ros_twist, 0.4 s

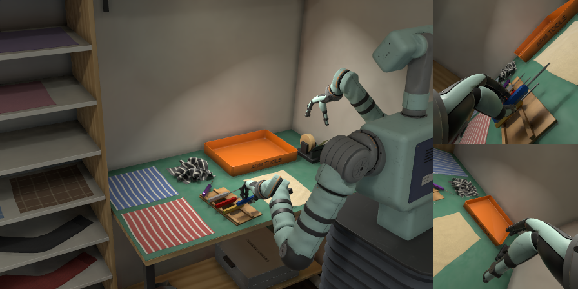R 505 -168 289, 0 0 -100, 100 0 0, 81, tips 13 -10 103, 18 89 104, 3 90 105. L 482 173 63, 36 0 -93, -93 0 -36, 11, tips 13 -27 104, 17 -51 105, 3 -51 105. Base. Camera -649 1158 1013, 72 -53 -44, -59 -81 2

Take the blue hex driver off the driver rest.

right_twist: {linear: {x: 0.000, y: -0.001, z: 0.000}, angular: {x: 0.00, y: 0.00, z: 0.00}}
right_gripper: {position: 0.081}
right_thumb: {thumb_x: 0.000, thumb_y: 0.000, thumb_z: 0.000}
right_index: {index_x: 0.000, index_y: 0.000, index_z: 0.000}
right_middle: {middle_x: 0.000, middle_y: 0.000, middle_z: 0.000}
left_twist: {linear: {x: 0.067, y: -0.137, z: 0.001}, angular: {x: 0.01, y: -0.07, z: -0.09}}
left_gripper: {position: 0.000}
left_thumb: {thumb_x: 0.000, thumb_y: 0.000, thumb_z: 0.000}
left_index: {index_x: 0.000, index_y: 0.000, index_z: 0.000}
left_middle: {middle_x: 0.000, middle_y: 0.000, middle_z: 0.000}
cmd_vel: {linear: {x: 0.000, y: 0.000}, angular: {z: 0.000}}
